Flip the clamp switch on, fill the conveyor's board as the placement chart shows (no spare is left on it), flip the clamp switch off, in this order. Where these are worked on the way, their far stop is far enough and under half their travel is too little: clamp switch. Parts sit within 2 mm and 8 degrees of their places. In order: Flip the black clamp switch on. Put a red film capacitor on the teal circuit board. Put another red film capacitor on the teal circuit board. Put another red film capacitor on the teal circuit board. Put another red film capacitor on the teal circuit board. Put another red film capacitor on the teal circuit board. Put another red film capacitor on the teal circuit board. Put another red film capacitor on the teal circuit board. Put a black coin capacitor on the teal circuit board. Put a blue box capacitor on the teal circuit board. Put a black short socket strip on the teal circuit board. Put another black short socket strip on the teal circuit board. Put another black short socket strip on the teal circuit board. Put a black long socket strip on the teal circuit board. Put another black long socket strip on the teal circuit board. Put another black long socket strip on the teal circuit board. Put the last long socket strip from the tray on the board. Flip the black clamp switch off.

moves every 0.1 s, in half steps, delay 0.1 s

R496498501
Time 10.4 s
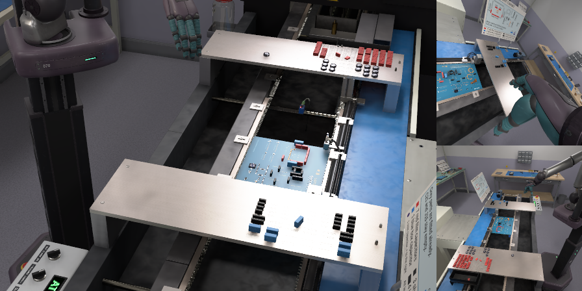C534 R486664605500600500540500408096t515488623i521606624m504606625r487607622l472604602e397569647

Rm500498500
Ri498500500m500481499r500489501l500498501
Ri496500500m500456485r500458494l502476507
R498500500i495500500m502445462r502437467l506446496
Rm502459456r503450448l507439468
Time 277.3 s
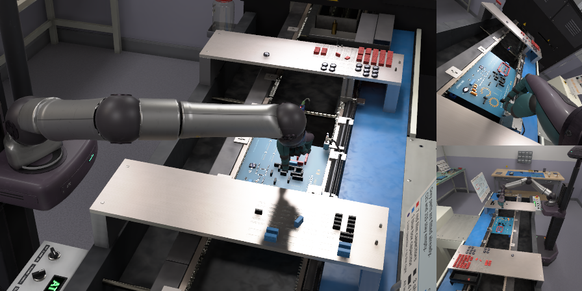C534 R549724562502600505530494595000t515539624i516554626m506544566r490541559l478541554e457661510

R541574593504502497500e556556546
R537582585504502497500e553564544
R532586574
R525586559
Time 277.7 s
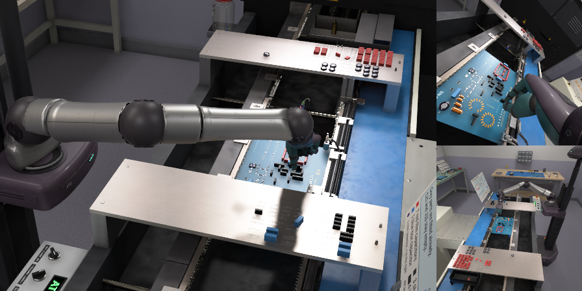C534 R556737579502600507531493595000t515539624i516554626m506544566r490541559l478541554e467669519

R516576538
R507564517
R501542504
hold
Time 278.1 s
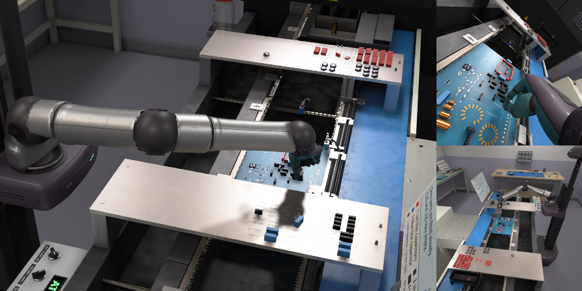C534 R560750585503600507531493595000t515539624i516554626m506544566r490541559l478541554e472678524

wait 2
R496498501
hold
R498500498502502500500
R498506498504502497500
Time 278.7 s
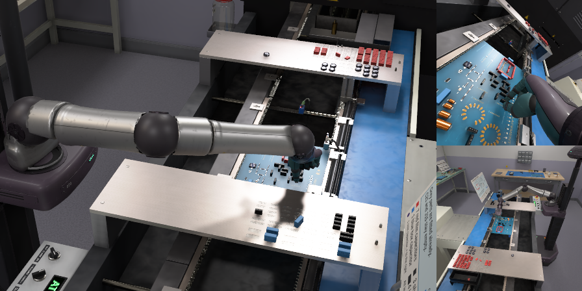C534 R559752586503600507532492595000t515539624i516554626m506544566r490541559l478541554e473679524

R498510498
R496512499
R496510499502500500500
R496508499
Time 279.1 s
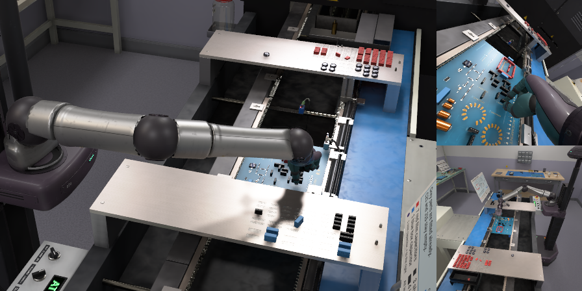C534 R559754586504600509532491594000t515539624i516554626m506544566r490541559l478541554e472680523

R498506498
hold
R500502500
hold
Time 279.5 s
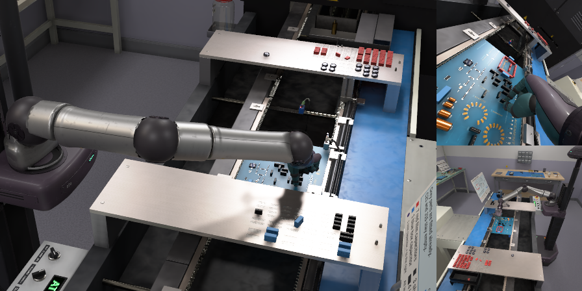C534 R559755585504600509532490594000t515539624i516554626m506544566r490541559l478541554e472681523

hold
R498500500
hold
R496500501
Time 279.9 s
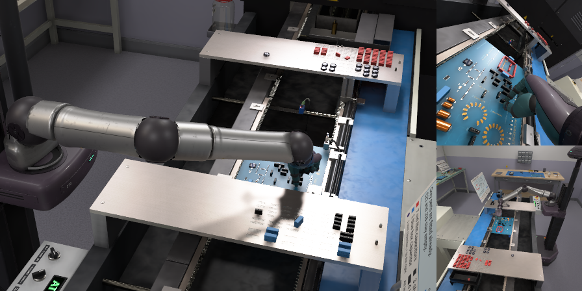C534 R560755586504600509532490594000t515539624i516554626m506544566r490541559l478541554e473682523

hold
R494500499
R495500497
R497500494
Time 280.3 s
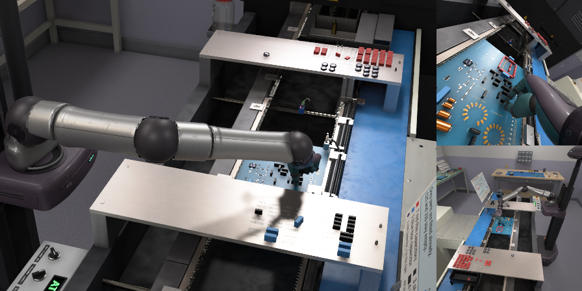C534 R559755586504600509532490594000t515539624i516555626m506544566r490541559l478541554e473682523

Rt502506498r500501499
R502500498
hold
R500498502
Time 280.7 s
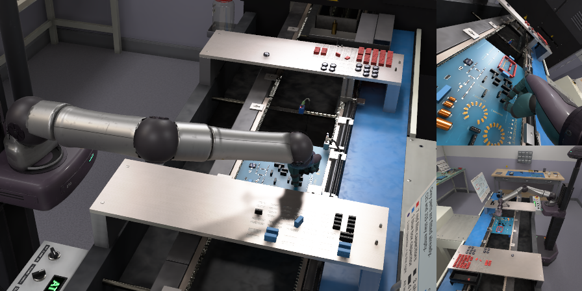C534 R560755585504600509532490594000t515539624i516554626m506544566r490542559l478541554e473682523

R498498502
R496498501
R496500499
R496500499
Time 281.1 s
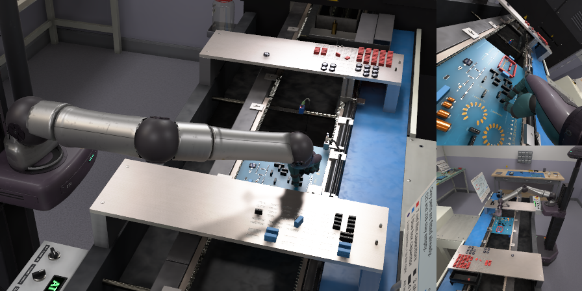C534 R560756586504600509532490594000t515539624i516554626m506544566r490542559l478541554e473682524

hold
hold
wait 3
R498498498
hold
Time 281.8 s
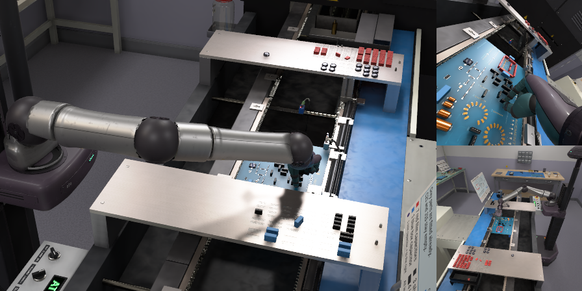C534 R560756586504600509532490594000t515539624i516554626m506544566r490542559l478541554e473682523

hold
Rt501503499i501496499
R496500499t499500500i500499500
Rt500498500i500502500
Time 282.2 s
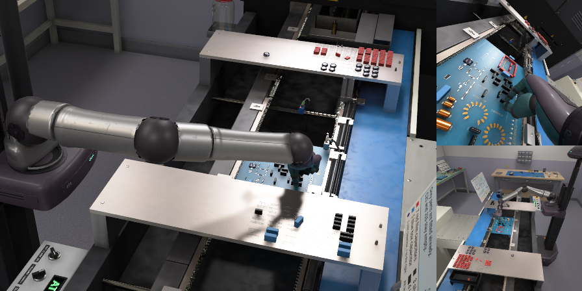C534 R560756586504600509532490594000t515538624i516555626m506544566r490542559l478541554e473682523

Rt500496500i499504500
R498494498t500493500i498512500m500500502r500500502l500500501
R498484498t500493500i498514500m500500505r500500503l500500502
R497466496t500498500i499508499m500500506r500500504l500500503
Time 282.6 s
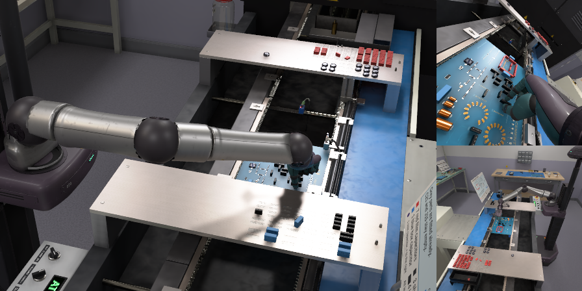C534 R559756585504600509532490594004t515533624i515560627m506544567r490541560l478541554e473682523

R499448494500502500500i500499499m500500505l500500502
R501432480500510500500r500500502l500500502
R505424465500520500500m500500502r500500502
R509426452498532500500
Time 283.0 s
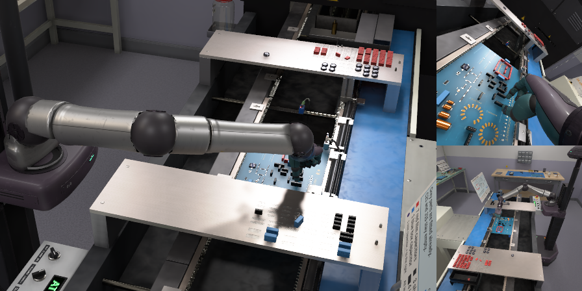C534 R560745583504600509537490592006t515532624i515562626m506544573r490541563l478541558e470675522

R508432448498540502500i500499500r500500502
R510438444498546502500r500499501l501499501
R509442442498548500500r500499501
R511444440498548500500r500499501
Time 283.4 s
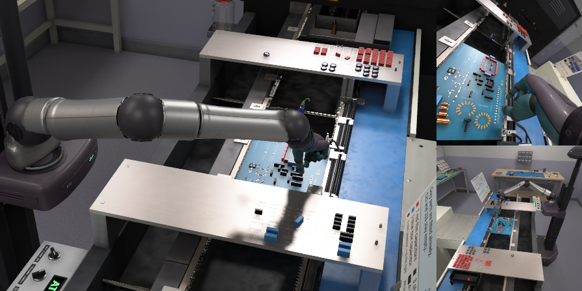C534 R562734573505600506560492580006t515532624i515562626m506544574r490541565l479540559e464663519

R511444440498548500500l500499501
R513448437500548502500e472448504
R512454433500548502500
R513462429498546502500
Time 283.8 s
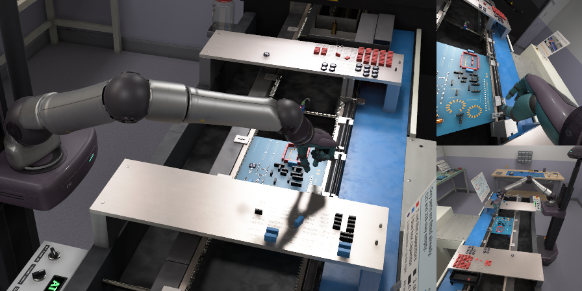C534 R564726564506600505578493562006t515532624i515562626m506544574r490540566l478539559e460654520

R515468427498546500500
R515474425498548500500
R514482423498548502500
R514488423498548502500
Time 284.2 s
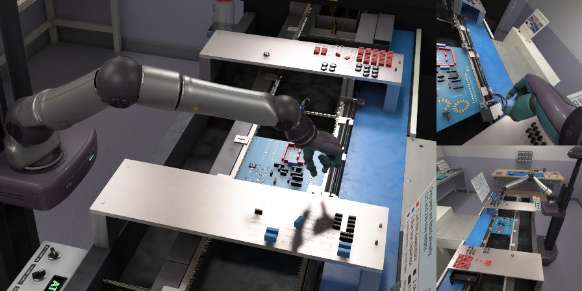C534 R567722551506600502592494538006t515532624i515562626m506544574r490540566l478539559e457647522

R516492421498548502500
R516496421498548502500
R516496421500548500500
R516496421500548500500
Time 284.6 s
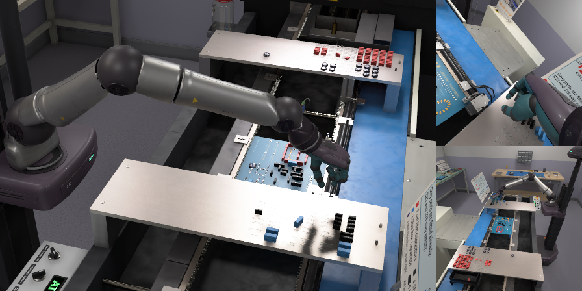C534 R571721537504600501599496510006t515532624i515562626m506544574r490540566l478539559e457643527

R516498421500548502500
R516498419498546502500
R517500416498542502500
R518502408498528500500
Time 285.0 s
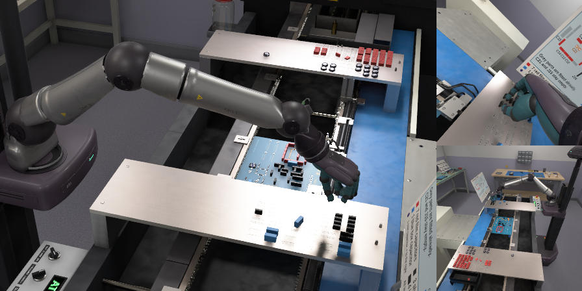C534 R574721523503600500598497482006t515532624i515562626m506544574r490540566l478539559e459644532

R518506408
R513518425500504500500
R507524452
R501520480
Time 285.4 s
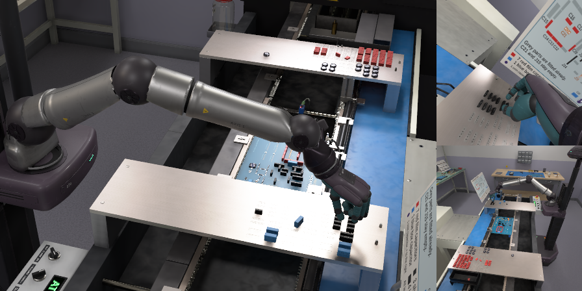C534 R578723508502600500596498473006t515532624i515562626m506544574r490540566l478539559e464652529

hold
hold
hold
Rt500495500i500505500
Rt500490500i500510500
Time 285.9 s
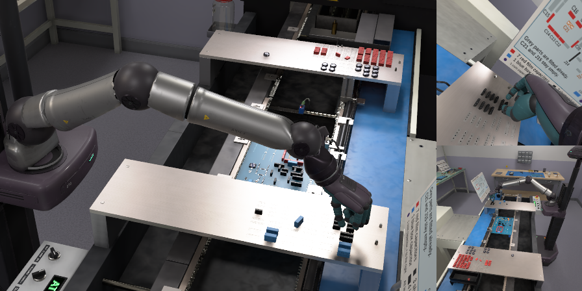C534 R578725508503600499596497473006t515532624i515562626m506544574r490540566l478539559e464652529

hold
Rt500495500
hold
hold
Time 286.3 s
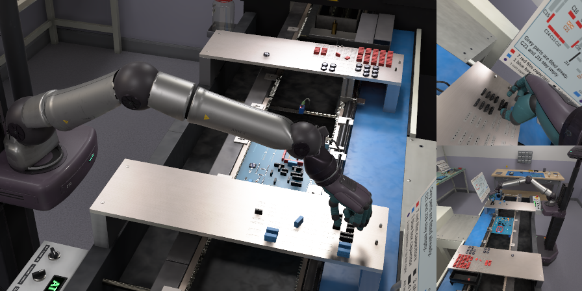C534 R578725508503600499596497473020t515523624i515571626m506544574r490540566l478539559e464652529

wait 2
R498500498
R496508499
R495518497500502500500
R496524499
R496526499
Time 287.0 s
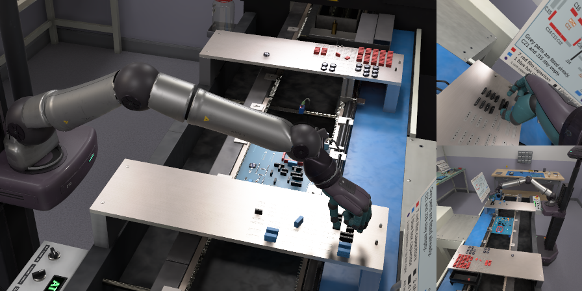C534 R577727507502600499596497472020t515522625i515571626m506544574r490540566l478539559e464653528

R498520500
R498516500
R498508500
hold
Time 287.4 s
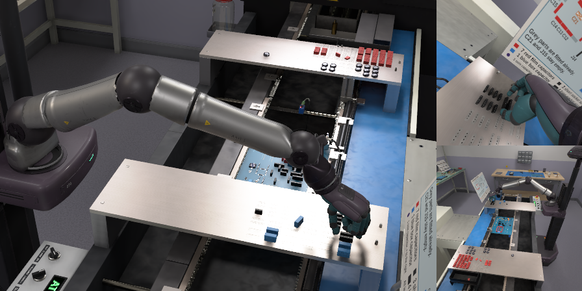C534 R577730507503600499596497472020t515522625i515571626m506544574r490540566l478539559e465654528

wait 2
Rt500506500i499493500
hold
Rt500506500i500492500
Rt501502499i501496499
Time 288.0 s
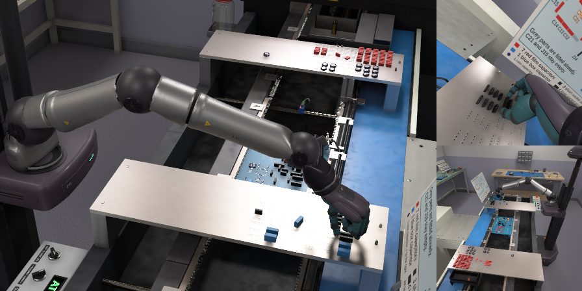C534 R577731507503600499596497472015t515525625i515567626m506544574r490540566l478539559e465654528

Rt500507498i501492497m500500498r500500498l501500499
Rm500500497r500500497l501500497
R496496499t501508498i501493498m500500497
R496492499m500500497r500500497l500500497
